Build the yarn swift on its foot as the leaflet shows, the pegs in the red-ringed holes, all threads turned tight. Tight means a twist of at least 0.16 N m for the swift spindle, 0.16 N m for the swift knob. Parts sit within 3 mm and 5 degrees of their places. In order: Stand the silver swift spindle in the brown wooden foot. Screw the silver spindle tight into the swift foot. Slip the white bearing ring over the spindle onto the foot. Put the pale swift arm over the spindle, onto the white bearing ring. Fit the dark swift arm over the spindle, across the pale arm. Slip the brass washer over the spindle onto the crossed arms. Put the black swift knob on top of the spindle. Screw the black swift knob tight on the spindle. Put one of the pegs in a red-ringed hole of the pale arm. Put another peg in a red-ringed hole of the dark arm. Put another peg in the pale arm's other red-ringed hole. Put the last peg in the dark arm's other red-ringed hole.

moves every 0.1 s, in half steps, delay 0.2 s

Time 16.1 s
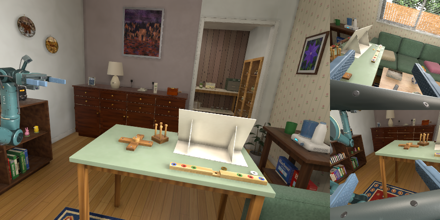C514 R463572295469507595593485532110e420605218 L383524431600507496496500400110e319594435

hold
R500496500 L500496500
R500486500e500486500 L500486500e500486500
R500470500e500468500 L500470500e501470499
R500456500e500456500 L500456500e500456500
R500448500e503452500 L500448500e499446504
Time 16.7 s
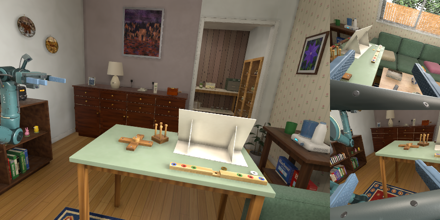C514 R463570295469507595593485532110e420604218 L383522431600507496496500400110e319593436

R500448500e504452498 L500448500e499448504
R500450500e503454500 L500450500e497450503
R500456500e500456500 L500456500e499456501
R500458500e500458500 L500458500e500458500
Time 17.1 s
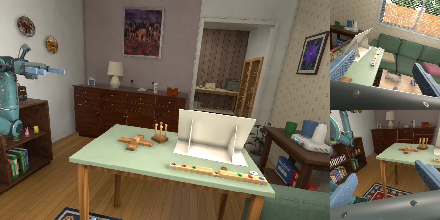C514 R463558295469507595593485532110e421592217 L383510431600507496496500400110e318580436

R500460500e500460500 L500460500e501460499
R500460500e499460501 L500460500e501462499
R500458500e499458501 L500458500e501460499
R500456500e500456500 L500456500e500456500
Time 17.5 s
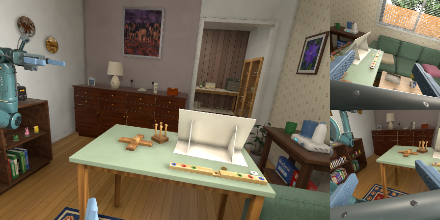C514 R463549295469507595593485532110e421583217 L383501431600507496496500400110e319571436

R500460500e500458500 L500460500e501460499
R500470500e494462500 L500470500e503472494
R500486500e494478500 L500486500e504486493
hold
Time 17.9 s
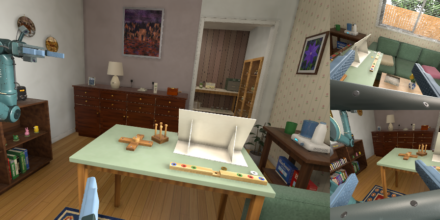C514 R463541295469507595593485532110e420574217 L383493431600507496496500400110e319563436

hold
L500498500
hold
hold
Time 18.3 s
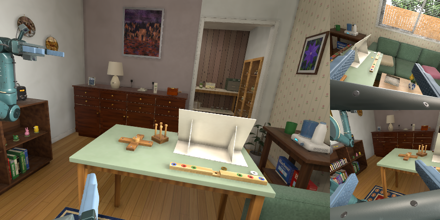C514 R463541295469507595593485532110e420573218 L383493431600507496496500400110e319563435

hold
B500502499
B500503499
B499505498
B499506498
B499508497
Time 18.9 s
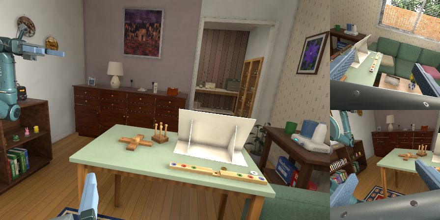C514 R463541296469507595593485532110e419573218 L383493431600507496496500400110e319563436

B499509497
B499511497
B498512496
B498514495
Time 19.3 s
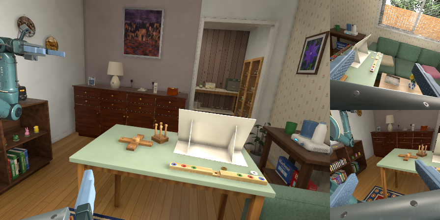C514 R461541298470507595594485531110e416573221 L382493434600507495495500400110e318563440

B498515495
B498516495
B498518494
B498519493
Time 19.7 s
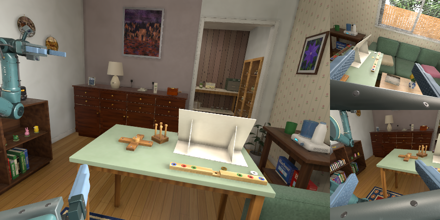C514 R457541301471507595594485530110e412573225 L380493439600507494494500400110e317563446

B498521493
B497522493
B497523492
B497524491
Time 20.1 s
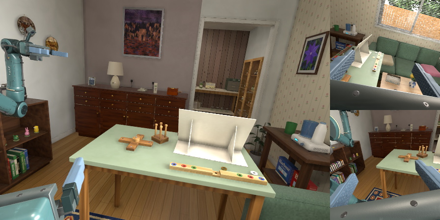C514 R453541306473507596595485528110e406573232 L379493445599507492492500400110e315563454

B497525491
B497527491
B497528491
B496529490
